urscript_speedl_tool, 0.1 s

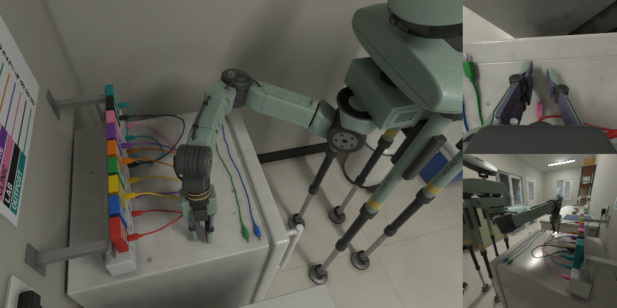R -42 790 356, 5 97 -25, -98 0 -20, 22. Base. Camera 821, 4 78 62, 100 -5 0

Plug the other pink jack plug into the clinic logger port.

speedl(in_tool([-0.161, -0.001, -0.033, 0.00, 0.00, 0.00]), a=5)
rq_move(208)
set_base([0.000, 0.000, 0.00])
